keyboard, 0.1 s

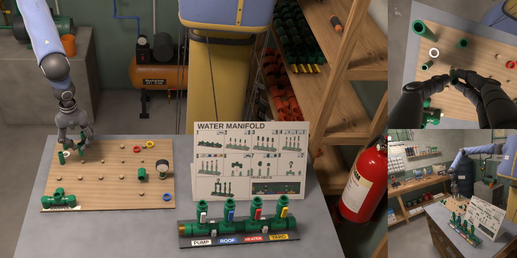R -382 1161 1148, 5 100 1, 97 -5 26, 9, tips 0 -16 176, 15 15 178, -15 15 178. Base. Camera 2092, 3 68 73, 100 -5 0

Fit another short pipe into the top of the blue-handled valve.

> x9
